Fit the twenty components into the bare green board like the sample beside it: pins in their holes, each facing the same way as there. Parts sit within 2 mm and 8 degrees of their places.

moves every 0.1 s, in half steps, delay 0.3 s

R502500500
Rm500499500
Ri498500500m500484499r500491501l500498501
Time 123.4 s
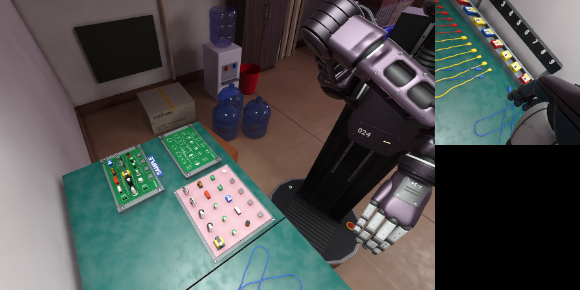C547 R580599291500600500433500426081t513490603i518589604m503590605r489590602l476588586e556534361

Ri496500500m500463488r500464495l502480506
Ri496500500m501452468r502446473l505455497
Ri497500500m502463463r502455456l506448474
Rm502483472l504465460
Rr501496480
Rm500498494l500499486
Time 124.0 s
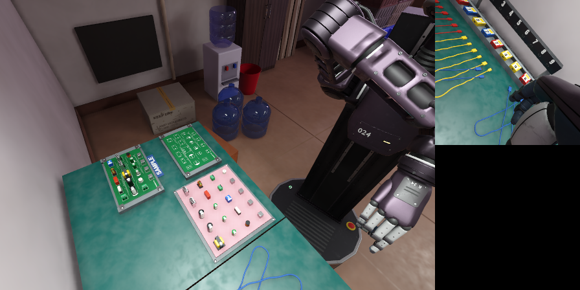C547 R580599291500600500433500426063t513490603i514589604m504541578r491537579l480545584e556534361

Rm500500496r500500498l501500498
R502494500r500501496l500501498
R502482500r500500498l501500499e500482500
R502464500m500500499r500500498l500500499e500464500
R502450500r500500499l500500499e500452500
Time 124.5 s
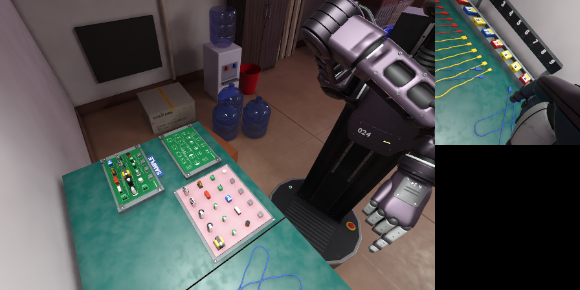C547 R580599291500600500433500426061t513489603i513589604m505537563r492533558l482532552e556534361

R504444500e500452502
R502448500e500452502
R502452500e500454500
R502456500e500454500
R502462500e500458498
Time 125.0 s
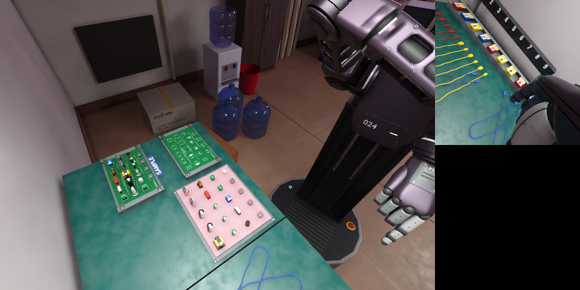C547 R580587291500600500433500426061t513489603i513589604m505537562r492534556l482533550e556523362

R502478500e500470496
hold
hold
hold
hold
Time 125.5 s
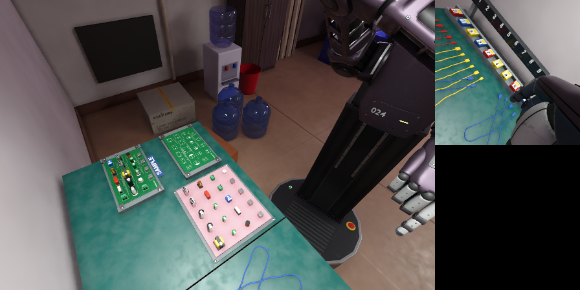C547 R580579291500600500433500426061t513489603i513589604m505537562r492534556l482533550e556515361

hold
B501499498
B506492488
B515481471
B524469454
B530461443
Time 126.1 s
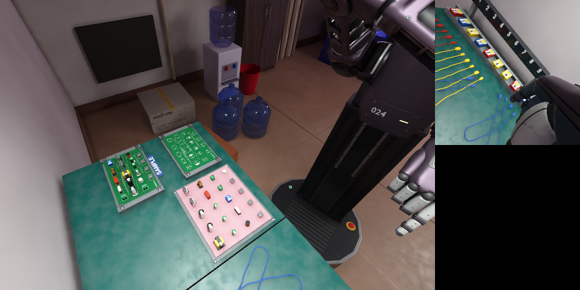C547 R579579291500600500433500426061t513489603i513589604m505537562r492534556l482533550e555515362

B532459440
B528463446
B522471458
B512484476
hold
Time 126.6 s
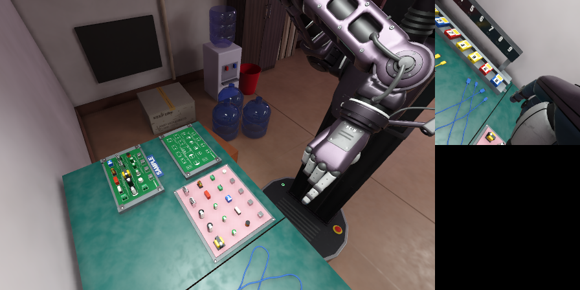C547 R539580307500600500420500440061t513489603i513589604m505537562r492534556l482533550e528515383

hold
hold
hold
hold
hold
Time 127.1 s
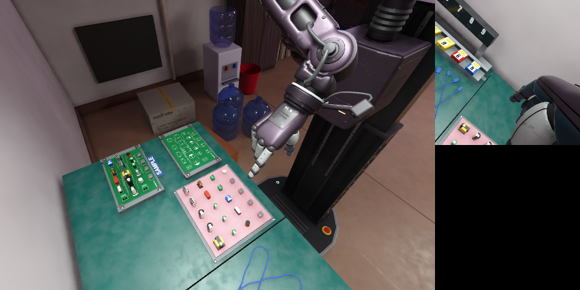C547 R529579314500600500417500444061t513489603i513589604m505537562r492534556l482533550e523515387

hold
hold
R500502500
R486516508500498500500
R466542523502492500500e456538521
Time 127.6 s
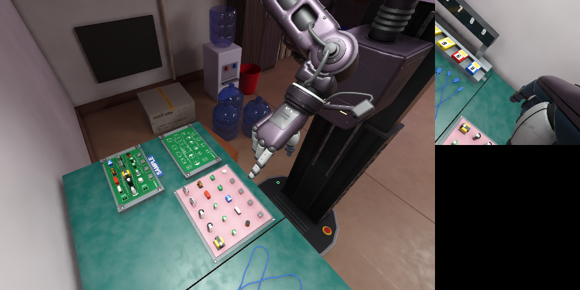C547 R528579314500600500417500444061t513489603i513589604m505537562r492534556l482533550e523515388

R447572541502488502500e429568539
R439600559502484502500e417594554
R443622577502482500500e415616574
R460630589502480500500e426624587
R480630596500482500500e444628593
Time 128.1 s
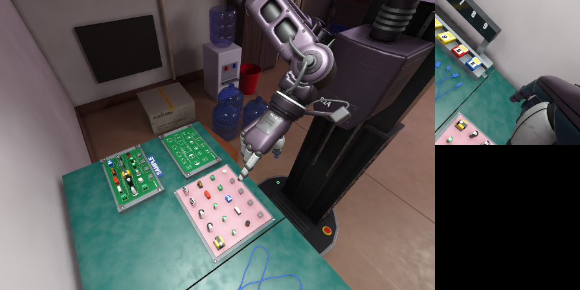C547 R520590320499600501420500439061t513489603i513589604m505537562r492534556l482533550e510527395

R500612590498484500500e466614589
R512590580498486500500e482594584
R517560560498490500500e495566564
R513534534e499536536
R508512510500498500500e500514514
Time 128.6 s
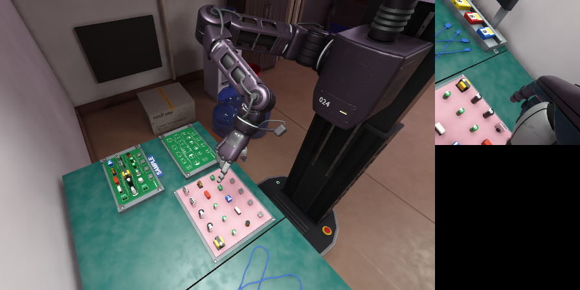C547 R512621343500600501431500428061t513489603i513589604m505537562r492534556l482533550e497557418

R504502500
hold
hold
hold
hold
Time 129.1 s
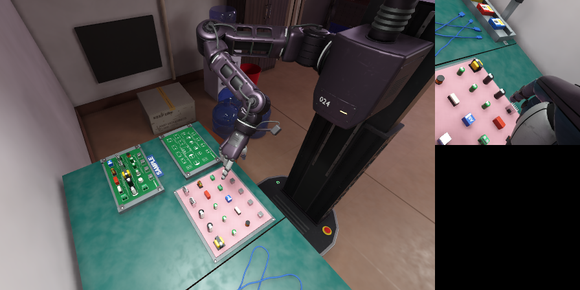C547 R514628349500600500434500425061t513489603i513589604m505537562r492534556l482533550e497562422

R502498498
R504498498
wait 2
R500500498t500501500i500499500
R490510494500504500500t500512501i500489501
R478522490500510500500i500487501
R460538485500516500500t500515501i500485501
R444548479500520500500t500512500i500487500
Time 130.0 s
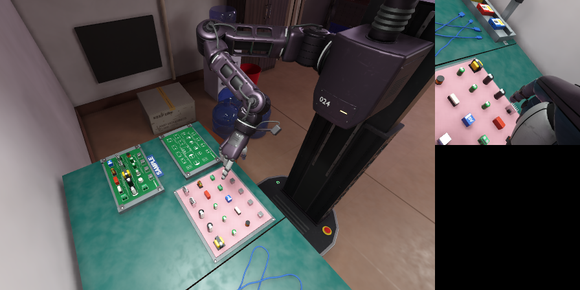C547 R514628349500600500433500426057t513492604i513586605m505537562r492534556l482533550e497562422

R432558477500524500500t500513500i500487500e500532474
R432560475500526500500t500513500i500488500e501532470
R442550479500522502500t500511500i500490500e500528476
R458536483498516502500t500509500i500495500e502526478
R478518492t500502500i500496500
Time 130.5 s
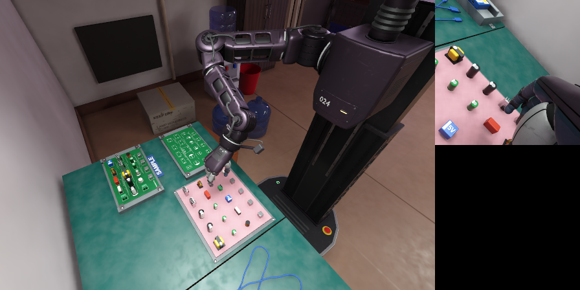C547 R499641344501600500421501439025t513513605i513564605m505537562r492534556l482533550e497570417

R494506498t500503500
Rt501507498i501490498m500500499r500500499l500500499
Rt500501500i500499500m500500501l501500500
Rt499500500i499501500m500500501
R502508498t499498501m500500501
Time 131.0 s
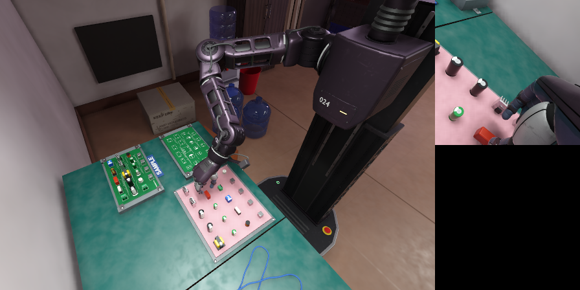C547 R493646342500600500416500445012t513521604i513556605m505537562r492534556l482533550e497573414

R502524498
R502536500
R502538500
R502530500t500506500i500496500
R504518500
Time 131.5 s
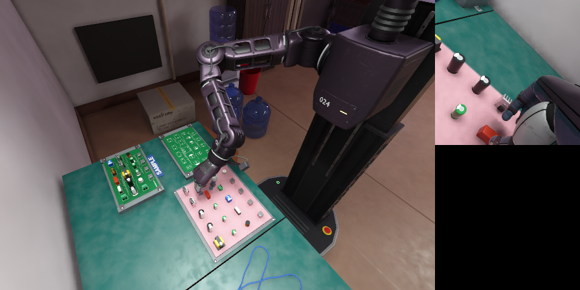C547 R493651342500600500417500445013t512522605i513557605m505537563r492534555l483533550e497576414

Rt500506500i500496500
Rt500506500i500495500
Rt500505500
Rt500505500i500495500
Rt500504499i500497499
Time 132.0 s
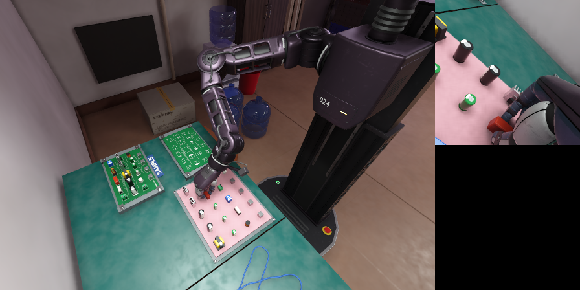C547 R493655342500600500417500445004t513528605i513552605m505537563r492534555l483533550e498579413

Rt501508497i501493498m500500498r500500499l500500499
R500492498t501512495i502490496m500500497r500500497l500500498
R500478498
R498464506t501512496i502489496m500500497l501500498e496472510
R492454518m500500497r500500498l501500498
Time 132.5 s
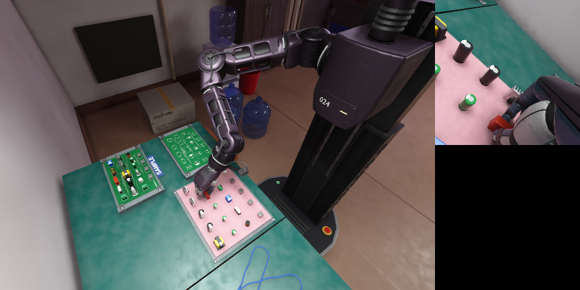C547 R493655342500600500417500445001t513530605i513550605m505537561r492534554l482533549e498579413

R477456538r500500498
R463468561m500500497r500500498l500500498
R452482579
R448492585m500500497r500500498l500500498e512480584
R444498587502502500500e516478582
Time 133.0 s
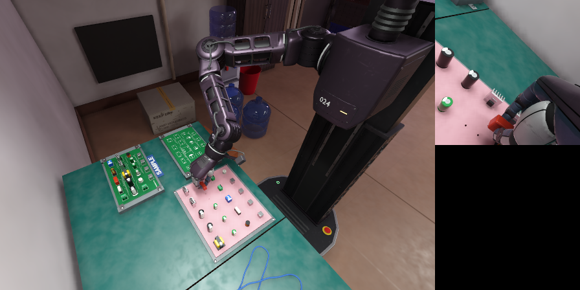C547 R488645349500600499416500445000t513531604i513550605m505537557r492533551l483533546e497571423

R444498589e521484576
R444500591m500501498r500501498l500501499
R444500589
R448506581
R459516565
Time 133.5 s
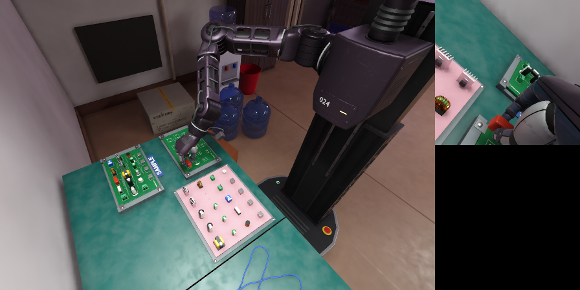C547 R474645372500600500416500446001t513531604i513550605m505537554r492533549l482533544e502567444

R471524547
R486530524t502511497r499501499l500501499
R496524508
hold
R502502498
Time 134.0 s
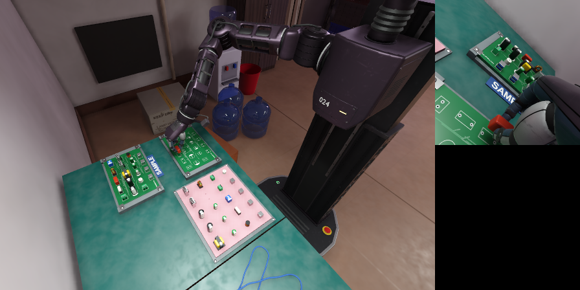C547 R464649387500600500416500446001t513531604i513550605m505538553r492534548l482534544e506569452

hold
hold
R502500502496500506500
R504502504494500510500
R506502504492500512500
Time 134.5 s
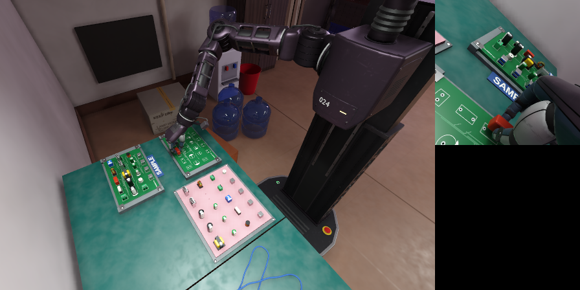C547 R464651387500600500416500446001t513530605i513550605m505538553r491535547l482535543e506570452

R506504502494500512500
R504506500496502508500
R504508500
R504508498
R502506498
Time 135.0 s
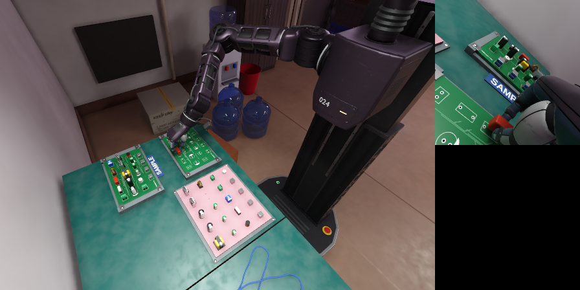C547 R464652388491600495416490446001t513530605i513550605m505538553r491535547l482535543e508573455

R500506498
R502508500
hold
hold
R500500500t501509497i501492497r500501500
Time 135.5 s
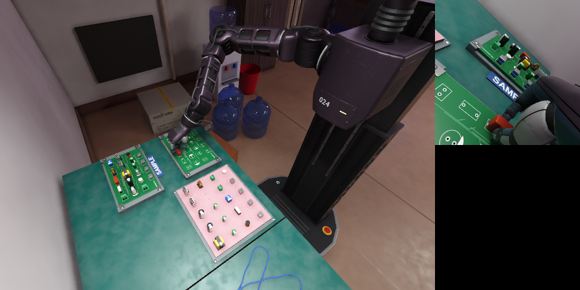C547 R464654388491599495416490447001t513531605i513550605m505538553r491535547l482535543e508574455

R500498500t500503499i500497499
Rt500499500i500501500r500499500
Rt500497500i500503500r500499500
Rt500495500i500505500
R502496498
R502482498t500495500i500501500m500500502r500500501l500500501
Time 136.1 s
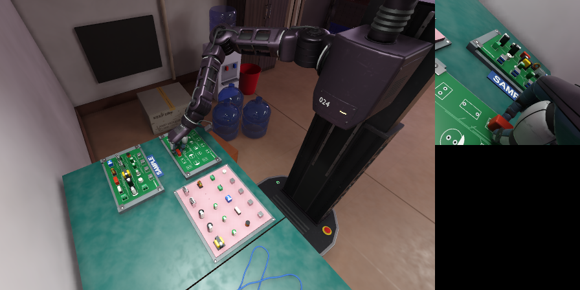C547 R464654388491599495416490447004t513529605i513552605m506538553r491535547l482535543e508574455

R504468496t500497500m500499505r500499503l501498502
R514460486t500499500m500498506r500499506l500498504
R527462470500498498500t500499500i500501500l500499503
R545470447502498498500i499501500m500500502l500500502
R563484427502500496500m500500502r500500502l501500501
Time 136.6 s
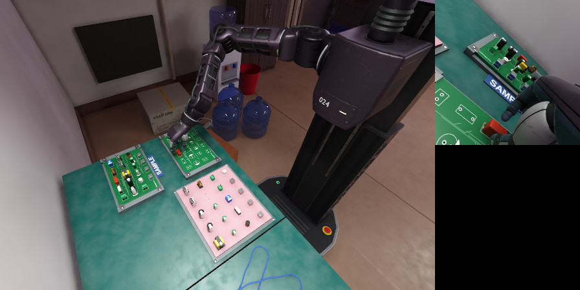C547 R465649387491599495416490447010t513523605i513555605m506537557r492534550l482533545e508572456

R574494415502500496500r500500502l501500501
R578498411502500496500m500500502l500500501e469512431
R578500411502500496500m500500502l500500501e469512421
R578500411502498496500r500500501l500500501e474516411
R580500411502498496500l500500501e478516404
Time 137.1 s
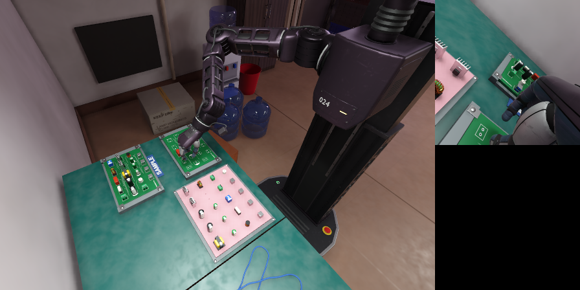C547 R481645369494600496416493446011t513523605i512556605m506536560r492533554l482533548e503573445

R580500411l500500501e484518396
R578498411502500498500l500500501e490518396
R578498411502500496500e498510386
R578500415504500496500l501500501e504486374
R572502419502500496500e512466372
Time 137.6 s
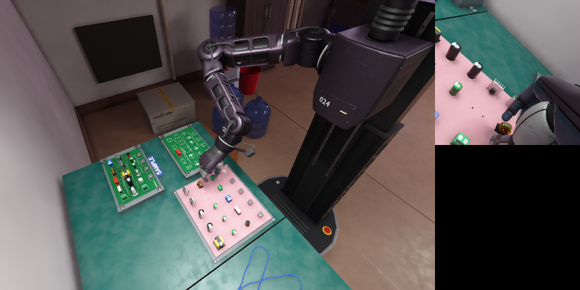C547 R501645347497600498416496446011t513523605i512556605m506536562r492533555l482533549e498578420

R557508435e518470394
R539510457502498498500e517480428
R522508478e511490462
hold
hold
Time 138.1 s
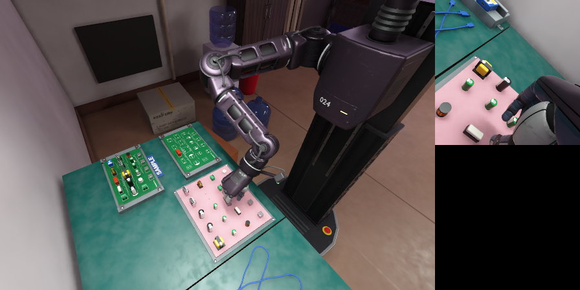C547 R517647329500600500416500445011t513523605i512556605m506536562r492533555l482533550e501573392

hold
hold
R502516498
R502534500
R502542500
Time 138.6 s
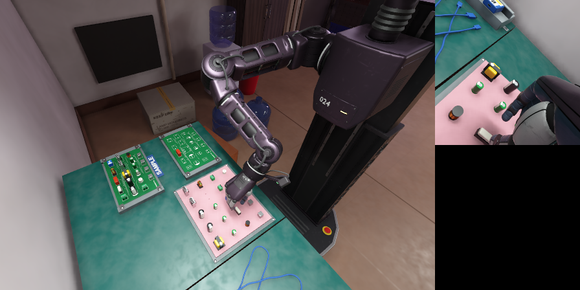C547 R518647328500600500417500445011t513523605i512556605m506536562r492533555l482533550e501572390

R502536500t500506500i501495500
R502522500
R502512500t500506500
Rt500506499i500495500
Rt500501499i500496500
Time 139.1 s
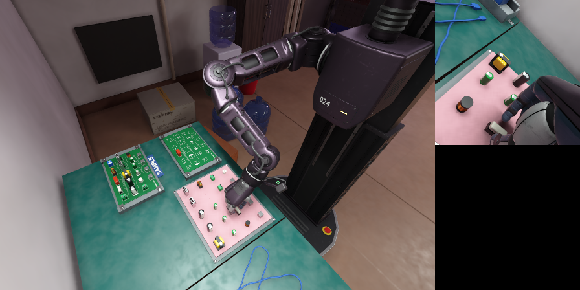C547 R518655328500600500417500445005t513527605i513553605m506536562r492533555l482533550e503579390

Ri500495500
Rt500501500
Rt501507498i501496498
R502496498t501512497i501492497m500500498r500500498l500500498
R502482498t501513496i501492497m500500497e498486498
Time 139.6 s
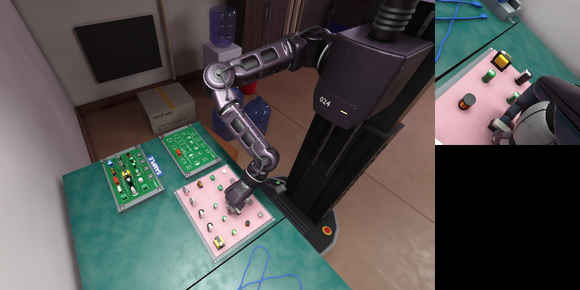C547 R518656328500600500417500445002t513528605i513548606m506536562r492533555l482533550e503579390

R500466502i502491497r500500497e494470502
R490456514m500500497l501500498
R475454530t501510497i502490496m500500497r500500498
R453464551r500500498l501500498
R437478569e478468590
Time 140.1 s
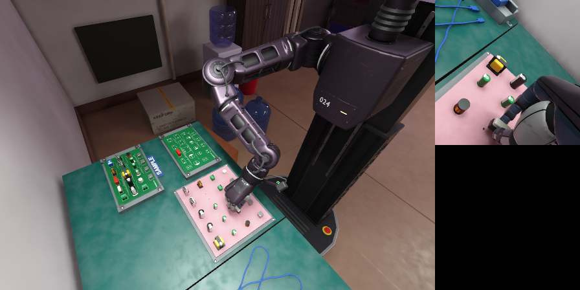C547 R517650329500600500417500445000t513531604i514548606m506536559r492533553l482533548e501574391

R426490579m500500497r500500498l500500498e484474598
R422496583e490476606
R424500583t502510497r500500498l500500498e498492612
R422500583
R422498583m500501499r500501498l500501499
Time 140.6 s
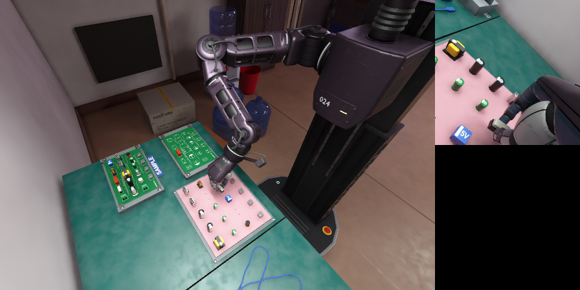C547 R500645346500600500417500445000t512531604i514548605m506536555r492533550l482533545e497567413

R422496581
R424500581
R426504579
R439512567
R453518551500502502500m500501499r499501499l500501499
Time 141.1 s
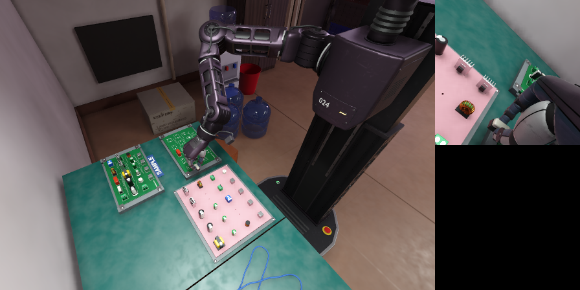C547 R480645368500600500417500445000t513530604i514548605m506537553r492534548l482534544e500566439

R473526530e514534526
R490530512
R498520502
R502506498t502510497i501491497r500502500
hold
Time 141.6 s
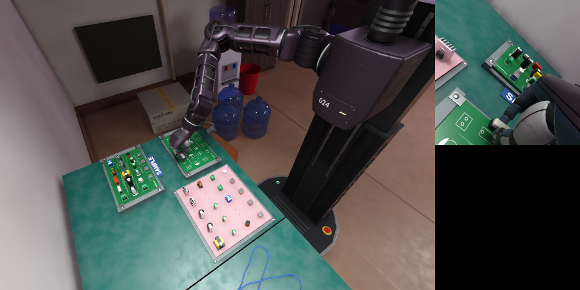C547 R469651379500600500416500445000t513530604i514548605m506538552r491535547l482535543e503570447

hold
hold
R504502502496504506500
R504504504494506512500
R504506504496506510500
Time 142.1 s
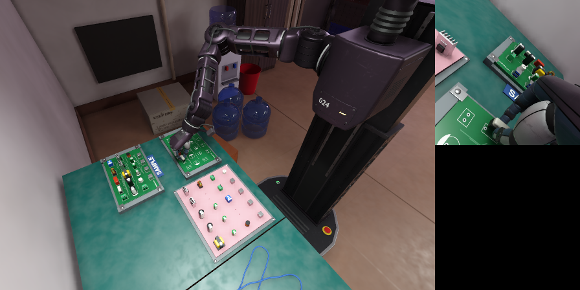C547 R469652379500600500416500445000t513531604i514548605m506538552r491536547l482535543e503571447

R502506500498502504500
R502508498
R502506498
R502506498
R502506498
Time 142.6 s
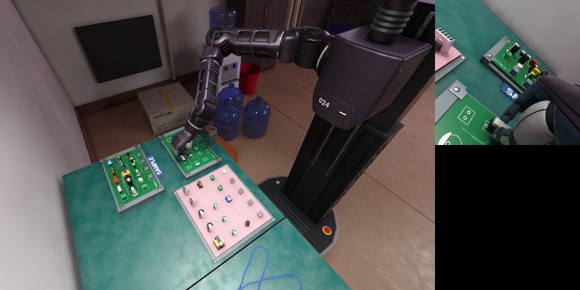C547 R469653380494600497415494448000t513531604i514548605m506538552r491536547l482535543e504574449

R502504498
hold
hold
Rt501505498i501495498
R502498500t500499500i500499500
Rt500498500i500502500
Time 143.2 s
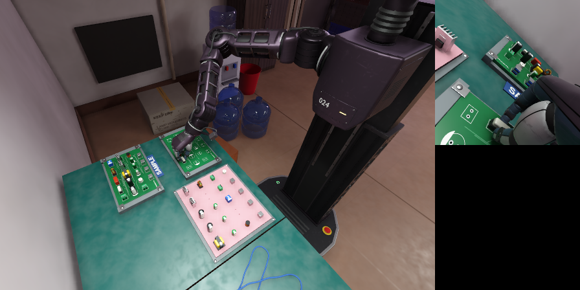C547 R469655380494600497415493448000t513531604i514548605m506538552r491536547l482535543e504575448

Rt500496500i499504500
Rt500496500i499505500
hold
R502486498m500499504r500498502l500499503
R502470498t500499500m500498506r500499503
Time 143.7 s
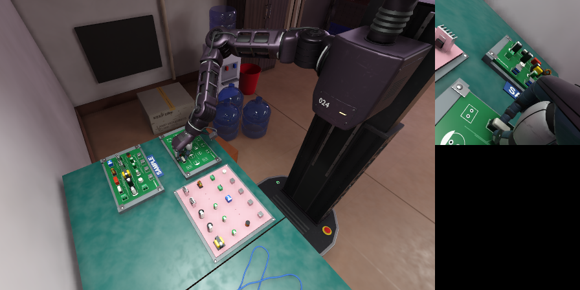C547 R469654380494600497415493448006t513527604i513552605m506538552r491536547l482535543e504575448

R508460492m500497505r500498505l500498505
R518460482t500495500i500504500m499500505r500499503l500499503
R537468463502500498500t500494500i500505500m499500504r500500502
R555480445502498496500m500501503r500500502l501500501e485494466
R565490433m500500502l501500501e479498448
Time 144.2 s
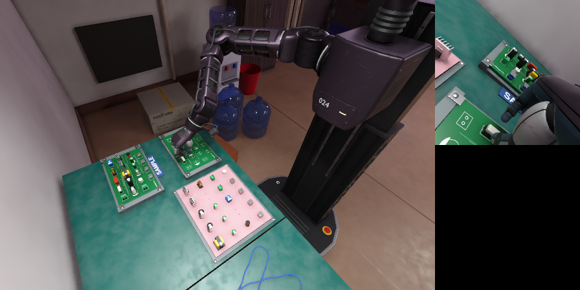C547 R471648378494600497415493448008t513524604i513555606m506536558r491534552l482533547e505572450

R571496427502498498500l501500501
R575500425502498496500m500500501r500500502l500500501
R577500423l500500502
R577500425502498498500e486518414
R575500425502498498500e488510410
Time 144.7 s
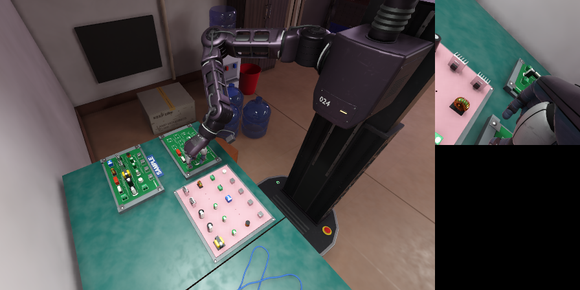C547 R487645362497600499415497447016t513519604i513559606m505536562r492534554l482533549e500573436

R571500429502498496500
R567502433e500508412
R553508447500498498500e504496420
R539512463e503490440
R520508482e503492468
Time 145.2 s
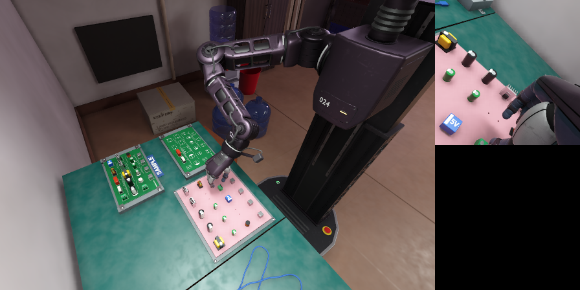C547 R506645343499600500416499446016t513519604i513559606m505536562r492534555l482533550e497576413

hold
hold
hold
hold
R502516498
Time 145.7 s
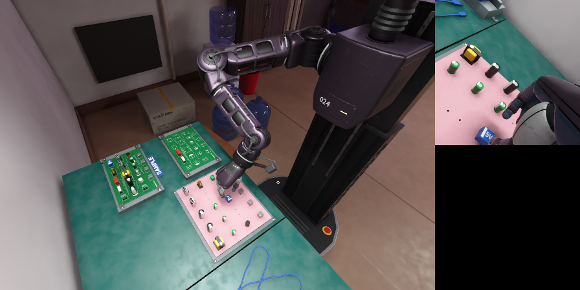C547 R511647338500600500416500445016t513519604i513559606m505536562r492534555l482533550e498575404

R502534500
R502542500
R502536500t500505500i500493500
R502522498
R502512498t500505500i500493500
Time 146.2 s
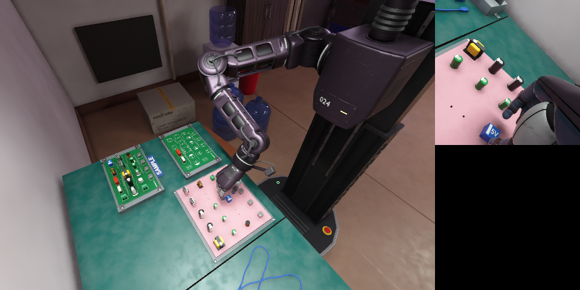C547 R511653338500600500416500445016t513519604i513559606m505536562r492534555l482533550e499579404

Rt500504500i501493500
Rt500504500i501493500
Rt500499500i501493500
Rt500503499i500495498
Rt501509497i501491496m500500498r500500498l500500498
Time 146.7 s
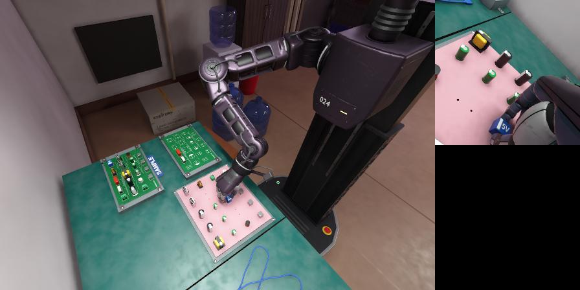C547 R511656338500600500416500445006t513525605i513550606m505536562r492534555l482533550e499581404

R502498500t502514496i502490495m500500497l501500498
R502484500r500500498
R500468502t501512497m500500497r500500498l501501498e494474504
R492456512i502489496m500500497r500500498l501500498
R480454526r500500498
